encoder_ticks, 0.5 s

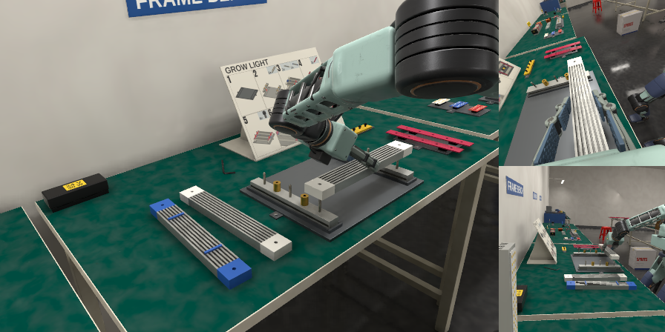R joints -72 74 -64 101 15 57 -79, 470 11 908, -1 -80 -60, -100 0 1, 49. Torso joints 371. Base. Camera -24 723 1302, 71 -56 -43, -63 -77 -5
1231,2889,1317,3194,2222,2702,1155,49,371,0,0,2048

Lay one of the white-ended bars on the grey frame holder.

1232,2895,1324,3195,2223,2692,1158,38,371,0,0,2048
